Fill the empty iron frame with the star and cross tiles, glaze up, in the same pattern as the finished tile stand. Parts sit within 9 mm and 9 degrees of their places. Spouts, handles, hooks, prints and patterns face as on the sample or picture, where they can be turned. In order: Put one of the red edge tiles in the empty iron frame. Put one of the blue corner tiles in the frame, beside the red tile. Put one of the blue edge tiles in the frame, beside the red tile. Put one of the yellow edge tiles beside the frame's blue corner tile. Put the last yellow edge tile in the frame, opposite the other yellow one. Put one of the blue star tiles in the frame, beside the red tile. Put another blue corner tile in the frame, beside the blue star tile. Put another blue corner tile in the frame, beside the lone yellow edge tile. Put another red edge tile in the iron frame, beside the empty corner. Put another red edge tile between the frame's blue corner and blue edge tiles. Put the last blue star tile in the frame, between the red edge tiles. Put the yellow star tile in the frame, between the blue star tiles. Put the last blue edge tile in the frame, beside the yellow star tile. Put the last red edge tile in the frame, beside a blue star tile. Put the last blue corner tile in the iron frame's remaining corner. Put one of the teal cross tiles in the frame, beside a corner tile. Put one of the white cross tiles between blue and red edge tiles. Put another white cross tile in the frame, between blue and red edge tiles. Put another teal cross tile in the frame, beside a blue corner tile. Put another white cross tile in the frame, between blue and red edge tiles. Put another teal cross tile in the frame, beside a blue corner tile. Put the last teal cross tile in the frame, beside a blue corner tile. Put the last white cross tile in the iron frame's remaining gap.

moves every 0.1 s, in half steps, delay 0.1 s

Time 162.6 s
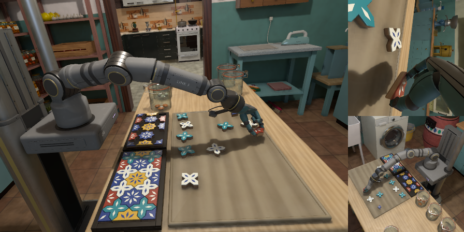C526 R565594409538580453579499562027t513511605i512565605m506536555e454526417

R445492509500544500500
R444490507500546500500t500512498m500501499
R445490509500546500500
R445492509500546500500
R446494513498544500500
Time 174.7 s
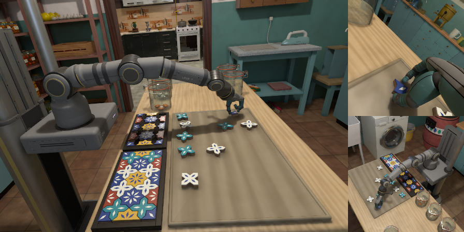C526 R560601460501598522597493525017t513518604i513560605m505537562e459539434

hold
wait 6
Rt500505500i500496500
hold
Rt500505500i500496500
Rt500504500i500496500
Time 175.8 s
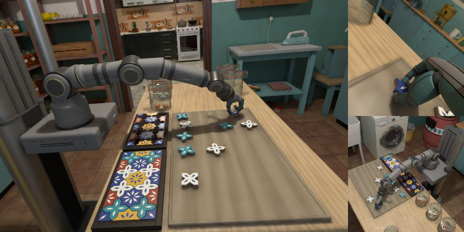C526 R560602460501598522597493525012t513522604i513557605m505537562e459540434

Rt499500500i500499500
Rt500504499i500496499m500500499
Rt500508498i501492498m500500497
R500498498t501510497i501490497
R500492498m500500497
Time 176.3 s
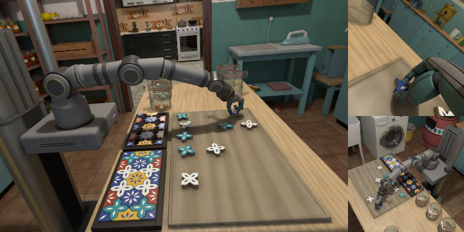C526 R560602460501598522597493525009t513524604i513555605m506537560e459540434

R500484498t501511497i502490497m500500497
R500474500
R498464500i501490497m500500497
R486460501500494500500
R462464502500482500500
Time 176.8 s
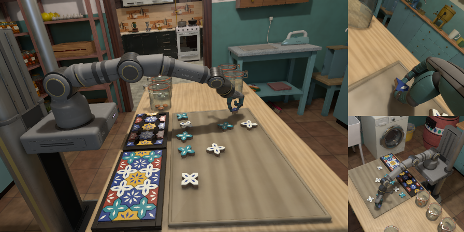C526 R560597460501598522597493525009t513524604i513554605m506537556e459537434

R438474505500472500500m500500498
R418482511500464502500
R411488512500460502500
R407492513500456502500m500501498
R408496511500456500500
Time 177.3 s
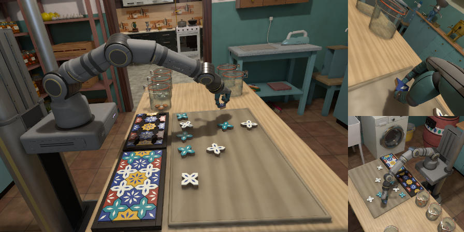C526 R544592462496598521588493547009t513524604i513554605m506537554e454521425

R408498511502456500500
R408498511502456502500e472470465
R408498511500458502500
R408500511500458502500
R408502511500458502500
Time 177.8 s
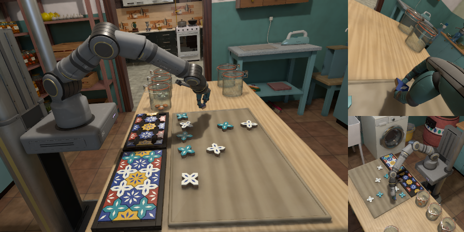C526 R523592465490598519567493574009t513524604i513554605m506538552e447512416

R408504511500456502500
R409504513500456502500
R409504513500458502500
R409506513500458502500
R410506510500458500500
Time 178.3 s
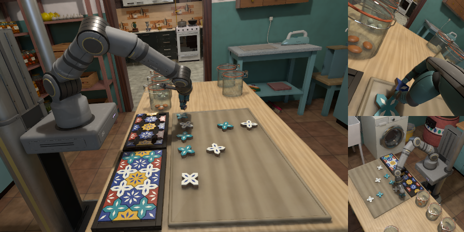C526 R499593468483598513535493593009t513524604i513554605m506538552e441507410

R412508510500458500500
R420508510500462502500
R431510510500468502500
R448510507500476502500
R464510503500484500500
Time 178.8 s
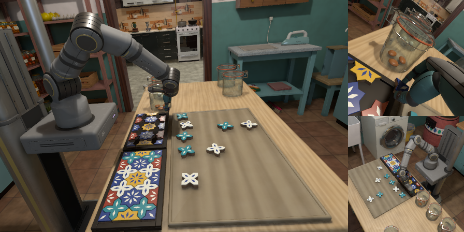C526 R483595471480598509509493599009t513524604i513554605m506538552e438505409

R480508502500490500500
R490506502
R498502500
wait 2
R500504500
R498508498
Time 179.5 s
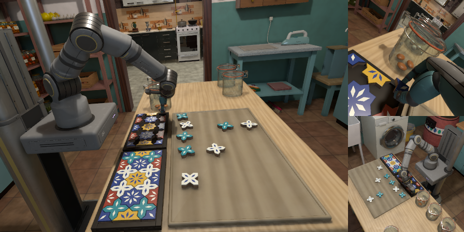C526 R479596471480598507503493600009t513524604i513554605m506538552e438505408

R498514498
R500518498
R502518500
R502514502
R502506502
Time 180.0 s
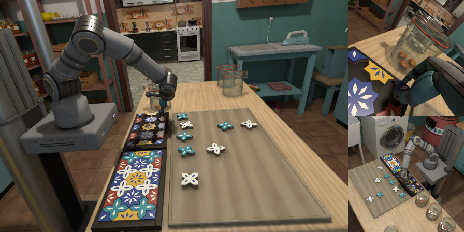C526 R479600471480598507503493600009t513524604i513554605m506538552e440507408

R505502503
hold
hold
hold
Rt500505499i501495499
Rt501500500i500499500
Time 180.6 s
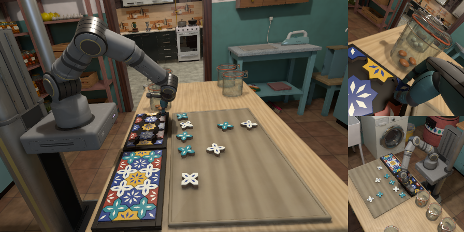C526 R479601471480598507503493600009t513524604i513554605m506538552e441508408

Rt500499500i500501500
Rt500499500i500502500
Rt500498500i500502500
Rt500498500i500503500
Ri500502500
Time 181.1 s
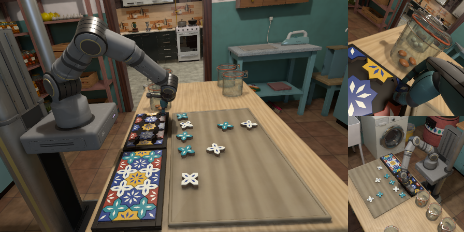C526 R479601472480598507503493600014t513521604i513557605m506538552e441508408

Rm500499502
Rt500499500i500501500m500499505
Rt500499500i500501500
R500494500t500499500i500501500m500500505
R500482500m500500505
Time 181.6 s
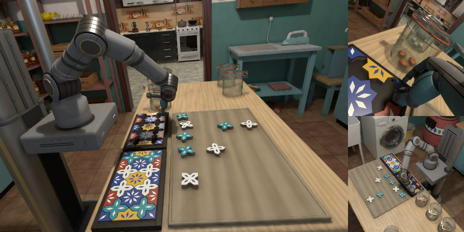C526 R479601472480598507503493600016t513520604i513559605m506537557e441508408

R500470498m500500504
R500466498
R500472498m499500502
hold
Rm500500501
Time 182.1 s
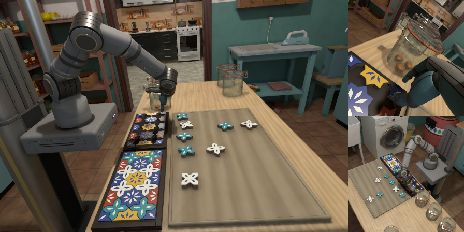C526 R479595472480598507503493600016t513519604i513560605m505536562e438504409

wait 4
R502500500
hold
hold
hold
R507494496500500498500t500497500i500503500
R517488492499498496500t500496500i500504500
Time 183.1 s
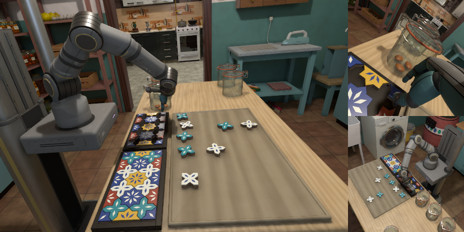C526 R480594471480598507503493600017t513519604i513560605m505536562e438504409

R536486485498494490500
R552488477495490485500
R569494469494488481500
R577500466494488479500t500499500
R573508467496488480500
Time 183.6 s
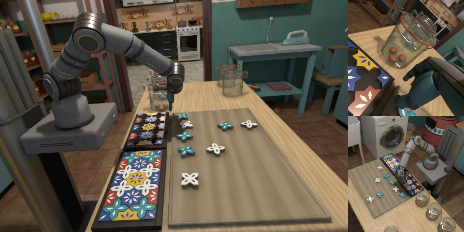C526 R490592467489599503496496600022t513516604i513564605m505536563e439505410

R558512472496490482500
R539514482498494488500
R522512489498496492500
R509508496
hold
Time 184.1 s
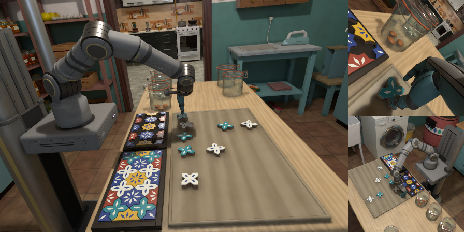C526 R501595462500600501490499599022t512515604i513564605m505536563e444511410

hold
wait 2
R500506500500502500500
R500516500
R500524500
R500528500
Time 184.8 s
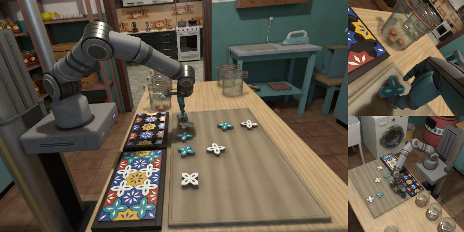C526 R501597462500600501491499600022t512515604i513564605m505536563e444511410

R500524498
R500516498
hold
R500502500
hold
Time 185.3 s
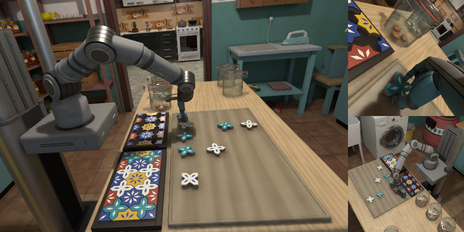C526 R501601462500600501491499600022t512515604i513564605m505536563e446514409

hold
Rt500505500i500495500
hold
Rt500505500i500495500
Rt500499500
Rt500503499i500496499m500500499
Rt501508498i501492498m500500497
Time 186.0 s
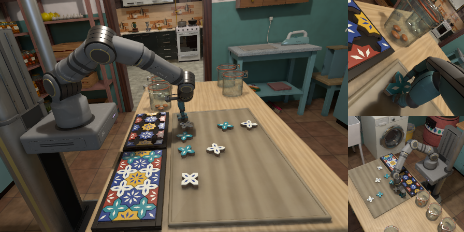C526 R501602462500600501491499600018t513518604i513559605m505536562e446514409

R502494500
R500486500t501509499m500500497
R500474500m500500497
R500462498t500506499i501495499
R485458499500494500500t500504499i501496499m500500497
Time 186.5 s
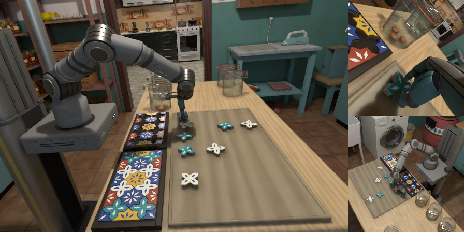C526 R501599462500600501491499600016t513519604i513559605m506537558e445513410

R456460503500482500500t500505499i500495499
R428470507500468500500t500506499i500493499
R408482509500460500500t501508499m500501498
R400492510500456500500t500509498i501491498
R394498510500454502500t501510498i502490498m500501498
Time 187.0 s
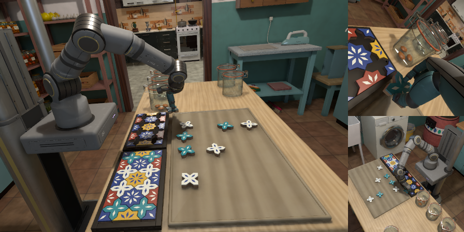C526 R486592464501600501468500595016t513519604i512559605m506537554e438504409

R394504510500454502500
R398508509500454502500
R406510509500458500500
R418512509500464502500
R438514505498474500500
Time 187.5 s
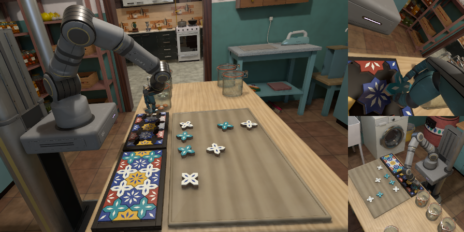C526 R465593466500600501440500580016t513520604i513559605m506538553e433500408

R458516503500482502500
R476512501500490500500t500507499i500494499
Rt500504499i500496499
R498502500500498500500m500499501
Rm500499502
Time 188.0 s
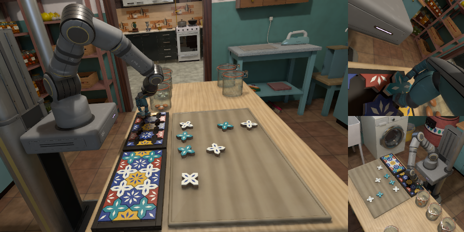C526 R457596467500600501431500572016t513519604i513559605m506538553e433499409

hold
hold
R500502498
R500504498500502500500
R500508498
R500508500
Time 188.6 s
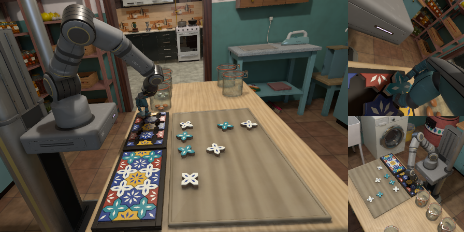C526 R457597467500600501431499572016t513519604i513559605m506537555e433500409

R500508500
R502508500
hold
hold
hold
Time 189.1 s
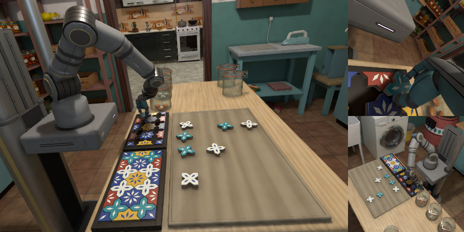C526 R457599467500600501431499573016t513519604i513559605m506537555e434501409

Rt500503500i500497500m500500501
Rt500501500i500499500
Rt500499500i500501500m500500499
Rt500499500m500500499
Rt500498500i500502500
Rt500497500i500502500
Rt500498500i500502500m500500502
Ri500502500m500500504
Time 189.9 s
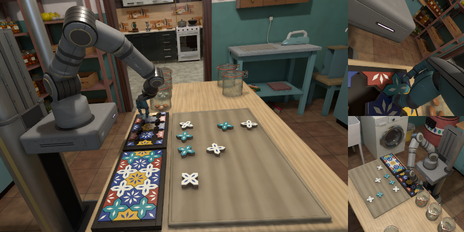C526 R457599467500600501431500573020t512517604i513561605m506537555e434501409

R500498498m500500505
R500488498m500500505
R504474497
R522462487500508500500
R546458476500516500500
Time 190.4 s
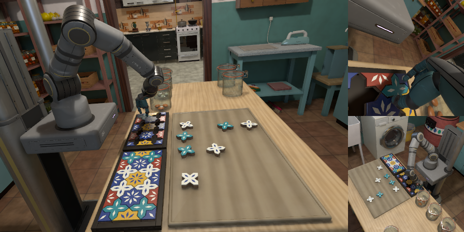C526 R457596466500600501431500573022t512515604i513563605m506537561e432499409

R572466461500524500500m500500501
R590476453500528502500
R599488447500530502500
R601496445500532500500
R601502445500532498500
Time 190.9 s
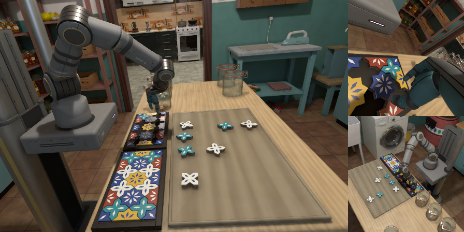C526 R473590458499600501446499584022t512515604i513563605m506537562e433501406

R599506445500534498500
R596510450500532500500
R590514453500530500500
R577518460500524500500
R561520467498520498500
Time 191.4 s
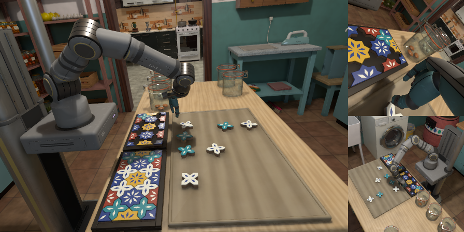C526 R496591446499600501469499595022t512515604i513563605m506537562e440510404

R538520478498514498500
R522516487
R511510494
hold
hold
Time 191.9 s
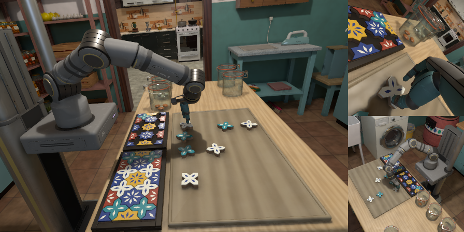C526 R505595441500600500478500598022t512515604i513563605m506537562e444516403

hold
hold
R500508500
R500516500500502500500
R500524500
R500526500
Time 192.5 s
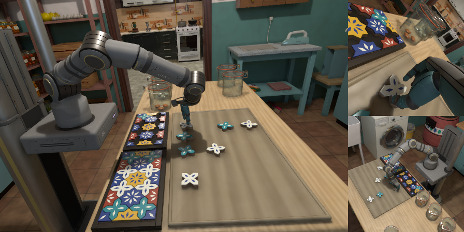C526 R505597441500600500479500598022t512515604i513563605m506537562e444517403

R500522500
R500516500
hold
hold
hold
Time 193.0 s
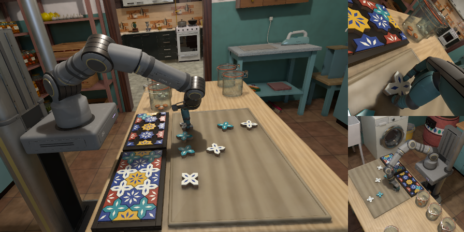C526 R505601441500600500479500598022t512515604i513563605m506537562e445519403

Rt500503500i500497500
Rt500505500i500495500
Rt500505500i500495500
Rt500505500i500494500
Rt500502499i500497499
Rt501506498i501493498m500500498
Rt501510498i501491498m500500497
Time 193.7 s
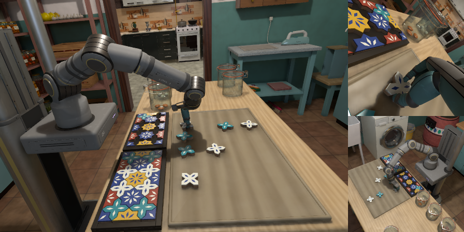C526 R505601441500600500479500598017t513518604i513559605m506537562e445519403

R500492498
R500480498t500506499i500495499m500500497
R500466500t500504499i501496499
R494458501502498500500m500500497
R469458506502490500500i501495499
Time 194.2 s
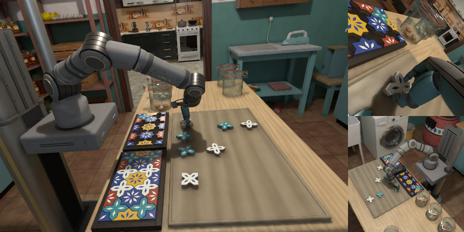C526 R505598441500600500479500598016t513519604i513559605m506537558e444517403

R439464510500480500500t500506499i500494499m500500498
R409476517500470500500t500507499i500493499m500500498
R392488520500464500500t501508498i501492498
R382498522500462502500t501509498i502490498m500501498
R382502520500460502500t501510498
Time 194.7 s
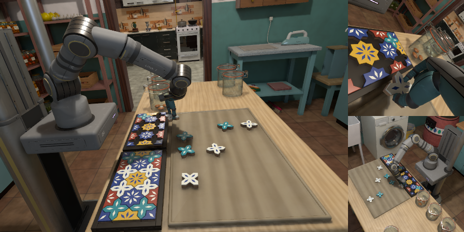C526 R488592444501600501460500592016t513519604i513559605m506537555e436507402

R384506520500462502500i501490498m500501498
R390510521500464502500
R404512518500468502500
R423514514500474500500
R449514508500482500500
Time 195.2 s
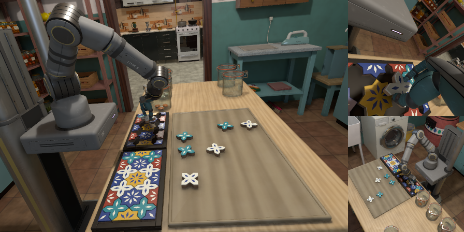C526 R463594449500600500436500577016t513520604i513558605m506538553e427499403

R469514506500490502500
R486508503500494502500
hold
R500500498
hold
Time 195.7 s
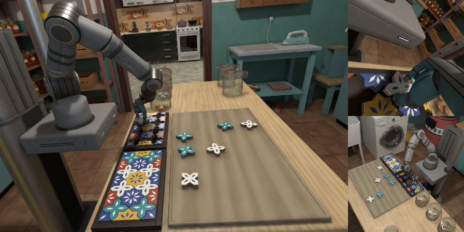C526 R457596450500600501431499572016t513520604i513558605m506538553e427498404

hold
R500502500
R500506498
R500508498
R500508498
R500508500
R500508500
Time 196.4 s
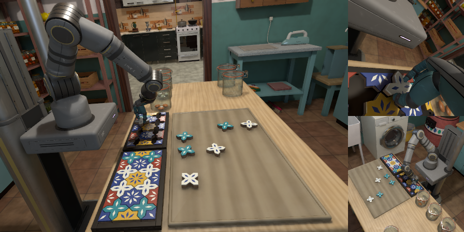C526 R457597450499600501431499572016t513520604i513558605m506538553e427499403

hold
hold
hold
Rt500508499i501492499
Rt500503500i500497500
Rt500499500i500501500
